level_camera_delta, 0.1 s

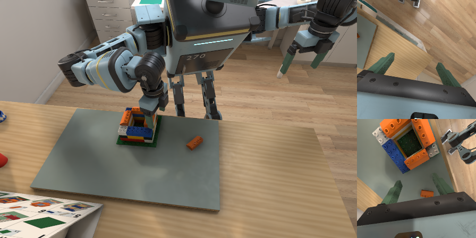R -81 541 455, -1 100 0, 39 0 92, 79. L 412 403 559, 0 100 0, 97 0 24, 110. Base. Camera 683, 0 77 63, 100 0 0

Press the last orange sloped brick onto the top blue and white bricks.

R543517488500512499500 L500500500 B500500500
